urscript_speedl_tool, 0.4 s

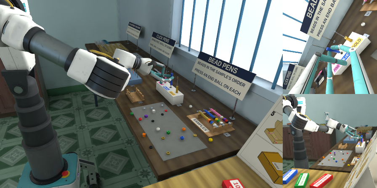R 156 394 961, 84 43 33, -41 90 -15, 37, tips 0 53 154, 10 4 198, -10 4 198. Base. Camera 506, 0 46 89, 100 0 0

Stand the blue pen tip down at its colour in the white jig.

speedl(in_tool([0.001, 0.067, 0.032, 0.00, 0.00, 0.00]), a=5)
rq_move(223)
set_thumb([0.000, 0.000, 0.000])
set_index([0.000, 0.000, 0.000])
set_middle([0.000, 0.000, 0.000])
set_base([0.000, 0.000, 0.000])
